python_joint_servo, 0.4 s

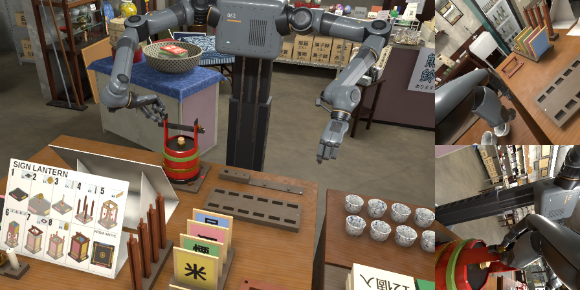R joints 55 62 -71 71 143 -101 -160, 465 -247 266, -8 66 -75, -93 22 29, 0, tips 16 35 123, 24 57 124, 6 44 64, -14 42 56. L joints 25 90 -52 110 56 -30 37, 555 391 274, 0 0 -100, -99 17 0, 7, tips 16 -30 123, 25 -63 125, 6 -44 75, -13 -40 66. Torso joints 870. Base. Camera 1661 328 938, -82 -23 -51, -29 96 4
right.servo_j([0.961, 1.077, -1.232, 1.245, 2.499, -1.760, -2.786])
right.gripper.move(0.000)
right.move_thumb(0.016, 0.035, 0.123)
right.move_index(0.024, 0.057, 0.124)
right.move_middle(0.006, 0.044, 0.064)
right.move_ring(-0.014, 0.042, 0.056)
left.servo_j([0.434, 1.564, -0.915, 1.925, 0.985, -0.520, 0.651])
left.gripper.move(0.007)
left.move_thumb(0.016, -0.030, 0.123)
left.move_index(0.025, -0.063, 0.125)
left.move_middle(0.006, -0.044, 0.075)
left.move_ring(-0.013, -0.040, 0.066)
torso.move(0.870)
base.move(0.000, 0.000, 0.000)

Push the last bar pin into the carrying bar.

right.servo_j([0.957, 1.083, -1.230, 1.248, 2.498, -1.761, -2.790])
right.move_thumb(0.017, 0.041, 0.121)
right.move_index(0.023, 0.050, 0.122)
right.move_middle(0.006, 0.045, 0.063)
right.move_ring(-0.013, 0.042, 0.056)
